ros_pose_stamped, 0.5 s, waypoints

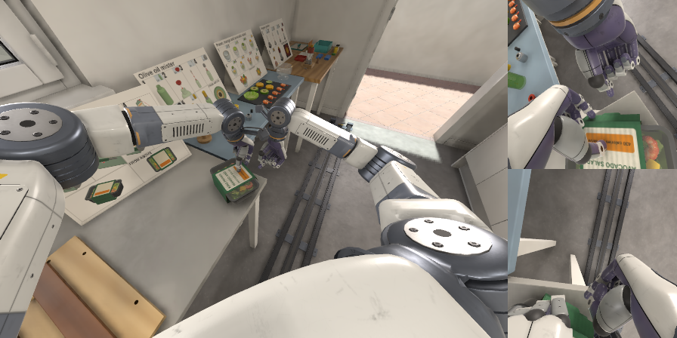R 504 -224 823, -14 67 -73, 16 -71 -69, 0, tips 22 45 80, 18 48 125, 6 44 74, -10 40 66, -22 39 59. L 520 -159 841, -22 24 -95, -62 72 33, 24, tips 14 -18 124, 15 -71 125, 6 -43 72, -10 -41 64, -21 -39 58. Base. Camera 121 -31 1305, 60 -26 -76, -40 -92 0
right_pose: {position: {x: 0.5043, y: -0.2241, z: 0.8228}, orientation: {x: -0.924, y: -0.100, z: 0.038, w: 0.367}}
right_gripper: {position: 0.0000}
right_thumb: {thumb_x: 0.0215, thumb_y: 0.0447, thumb_z: 0.0802}
right_index: {index_x: 0.0176, index_y: 0.0481, index_z: 0.1246}
right_middle: {middle_x: 0.0061, middle_y: 0.0435, middle_z: 0.0743}
right_ring: {ring_x: -0.0100, ring_y: 0.0403, ring_z: 0.0661}
right_little: {little_x: -0.0220, little_y: 0.0389, little_z: 0.0594}
left_pose: {position: {x: 0.5195, y: -0.1593, z: 0.8413}, orientation: {x: 0.344, y: -0.924, z: -0.154, w: 0.060}}
left_gripper: {position: 0.0244}
left_thumb: {thumb_x: 0.0141, thumb_y: -0.0180, thumb_z: 0.1243}
left_index: {index_x: 0.0155, index_y: -0.0714, index_z: 0.1249}
left_middle: {middle_x: 0.0064, middle_y: -0.0435, middle_z: 0.0722}
left_ring: {ring_x: -0.0096, ring_y: -0.0405, ring_z: 0.0643}
left_little: {little_x: -0.0211, little_y: -0.0393, little_z: 0.0581}
base: {forward: 0.0000, left: 0.0000, turn_left: 0.000}

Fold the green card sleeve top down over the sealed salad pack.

right_pose: {position: {x: 0.5007, y: -0.2059, z: 0.8079}, orientation: {x: -0.922, y: -0.100, z: 0.040, w: 0.371}}
right_thumb: {thumb_x: 0.0218, thumb_y: 0.0445, thumb_z: 0.0806}
right_index: {index_x: 0.0175, index_y: 0.0479, index_z: 0.1250}
right_middle: {middle_x: 0.0061, middle_y: 0.0436, middle_z: 0.0746}
right_ring: {ring_x: -0.0101, ring_y: 0.0405, ring_z: 0.0665}
right_little: {little_x: -0.0219, little_y: 0.0389, little_z: 0.0593}
left_pose: {position: {x: 0.5196, y: -0.1574, z: 0.8372}, orientation: {x: 0.347, y: -0.923, z: -0.153, w: 0.059}}
left_gripper: {position: 0.0094}
left_thumb: {thumb_x: 0.0151, thumb_y: -0.0250, thumb_z: 0.1233}
left_index: {index_x: 0.0160, index_y: -0.0663, index_z: 0.1240}
left_middle: {middle_x: 0.0065, middle_y: -0.0435, middle_z: 0.0664}
left_ring: {ring_x: -0.0096, ring_y: -0.0414, ring_z: 0.0598}
left_little: {little_x: -0.0214, little_y: -0.0405, little_z: 0.0541}
